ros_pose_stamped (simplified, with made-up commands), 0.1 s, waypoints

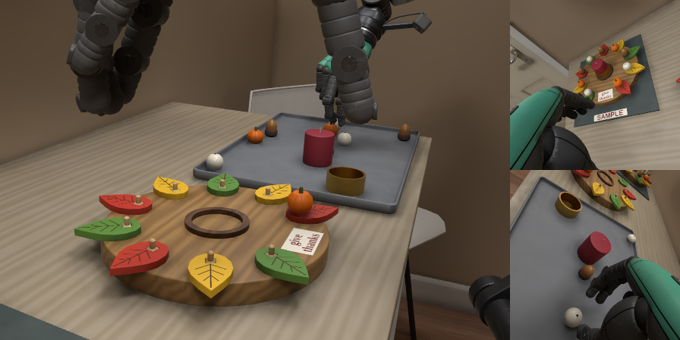R 306 -458 62, 0 0 -100, 56 83 0, 34, tips 15 22 124, 24 71 126, 6 71 126, -10 41 66, -21 40 59. L 440 269 232, 0 0 -100, -100 0 0, 96, tips 15 12 123, 21 -106 124, 4 -106 125, -13 -107 122, -28 -104 102. Base. Camera 416 530 282, 4 -95 -32, -100 -7 6
right_pose: {position: {x: 0.3063, y: -0.4578, z: 0.0620}, orientation: {x: 0.292, y: 0.956, z: 0.001, w: 0.001}}
right_gripper: {position: 0.0343}
right_thumb: {thumb_x: 0.0154, thumb_y: 0.0219, thumb_z: 0.1245}
right_index: {index_x: 0.0235, index_y: 0.0710, index_z: 0.1258}
right_middle: {middle_x: 0.0061, middle_y: 0.0714, middle_z: 0.1257}
right_ring: {ring_x: -0.0100, ring_y: 0.0406, ring_z: 0.0660}
right_little: {little_x: -0.0212, little_y: 0.0395, little_z: 0.0594}
left_pose: {position: {x: 0.4397, y: 0.2690, z: 0.2323}, orientation: {x: 0.707, y: -0.707, z: 0.000, w: 0.000}}
left_gripper: {position: 0.0960}
left_thumb: {thumb_x: 0.0151, thumb_y: 0.0120, thumb_z: 0.1231}
left_index: {index_x: 0.0211, index_y: -0.1057, index_z: 0.1242}
left_middle: {middle_x: 0.0040, middle_y: -0.1062, middle_z: 0.1253}
left_ring: {ring_x: -0.0125, ring_y: -0.1069, ring_z: 0.1215}
left_little: {little_x: -0.0281, little_y: -0.1044, little_z: 0.1022}
base: {forward: 0.0000, left: 0.0000, turn_left: 0.000}

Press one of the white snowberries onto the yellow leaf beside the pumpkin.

right_pose: {position: {x: 0.3058, y: -0.4586, z: 0.0567}, orientation: {x: 0.291, y: 0.957, z: -0.003, w: 0.007}}
right_gripper: {position: 0.0344}
right_thumb: {thumb_x: 0.0153, thumb_y: 0.0218, thumb_z: 0.1245}
right_index: {index_x: 0.0245, index_y: 0.0718, index_z: 0.1258}
right_middle: {middle_x: 0.0061, middle_y: 0.0718, middle_z: 0.1256}
right_ring: {ring_x: -0.0100, ring_y: 0.0405, ring_z: 0.0649}
right_little: {little_x: -0.0209, little_y: 0.0395, little_z: 0.0595}
left_pose: {position: {x: 0.4405, y: 0.2685, z: 0.2326}, orientation: {x: 0.707, y: -0.707, z: 0.000, w: 0.000}}
base: {forward: 0.0004, left: 0.0005, turn_left: 0.000}
